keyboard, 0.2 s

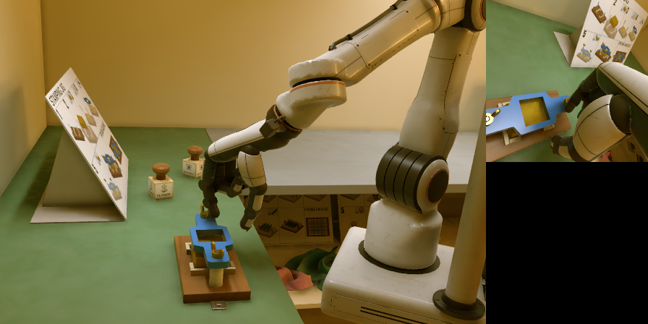R 1 376 868, -1 100 1, -83 -1 56, 30, tips 21 31 176, 20 103 178, 9 61 105, -14 58 94, -30 55 85. Base. Camera 467, 2 30 95, 100 -7 0

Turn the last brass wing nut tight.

> a15 s7 x2 index 0 -1 0
